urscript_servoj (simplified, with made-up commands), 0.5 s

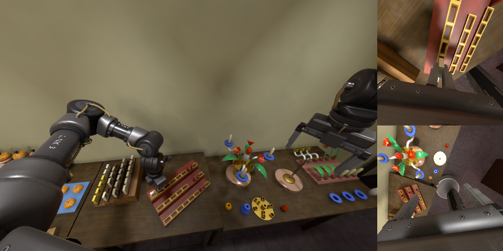R joints 143 37 -128 118 -68 34 -159, 451 -290 468, 0 0 -100, -59 -80 0, 110. L joints 88 33 -117 122 -67 -16 140, 398 229 147, 0 0 -100, -60 -80 0, 10. Torso joints 918. Camera 134 19 775, 76 17 -62, 22 -97 0
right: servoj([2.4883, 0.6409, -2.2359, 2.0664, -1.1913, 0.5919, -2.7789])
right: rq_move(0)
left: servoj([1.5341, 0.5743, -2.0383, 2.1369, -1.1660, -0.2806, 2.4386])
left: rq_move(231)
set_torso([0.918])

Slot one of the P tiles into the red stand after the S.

right: servoj([2.4896, 0.6395, -2.2356, 2.0641, -1.1928, 0.5961, -2.7800])
left: servoj([1.4857, 0.5712, -2.0526, 2.0958, -1.1356, -0.3245, 2.3974])
left: rq_move(255)
set_torso([0.916])
